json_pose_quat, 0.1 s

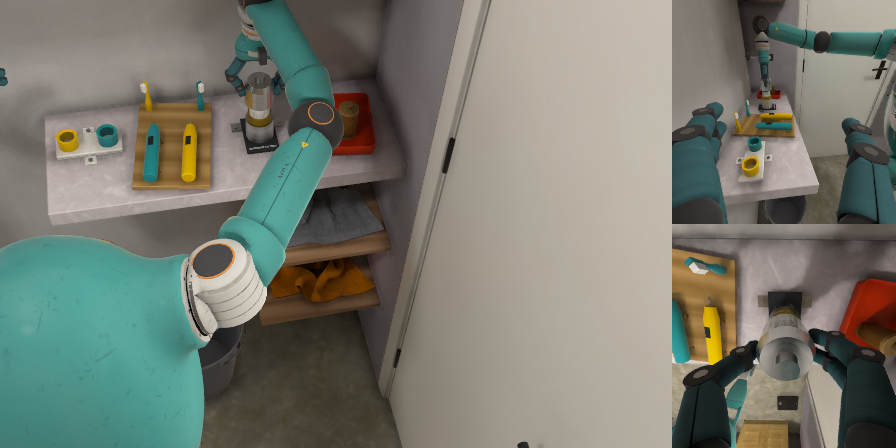R 623 -265 145, 0 0 -100, 26 -97 0, 49, tips 0 -33 145, 12 33 146, -12 34 147. L 481 208 215, 10 -99 -7, -99 -9 -6, 126, tips 0 75 145, 12 -74 147, -12 -74 147. Base. Camera -618 -320 1357, 60 -6 -80, -2 -100 6
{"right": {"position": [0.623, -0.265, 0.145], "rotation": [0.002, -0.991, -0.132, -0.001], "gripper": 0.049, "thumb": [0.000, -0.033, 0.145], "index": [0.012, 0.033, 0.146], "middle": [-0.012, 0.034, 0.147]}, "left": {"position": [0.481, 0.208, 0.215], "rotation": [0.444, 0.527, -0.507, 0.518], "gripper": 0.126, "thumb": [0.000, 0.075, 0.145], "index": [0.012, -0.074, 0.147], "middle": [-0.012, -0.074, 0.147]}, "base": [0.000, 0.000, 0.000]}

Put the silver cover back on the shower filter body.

{"right": {"position": [0.624, -0.265, 0.122], "rotation": [0.002, -0.991, -0.131, -0.002], "gripper": 0.034, "thumb": [0.000, 0.001, 0.132], "index": [0.012, 0.005, 0.138], "middle": [-0.012, 0.005, 0.139]}}
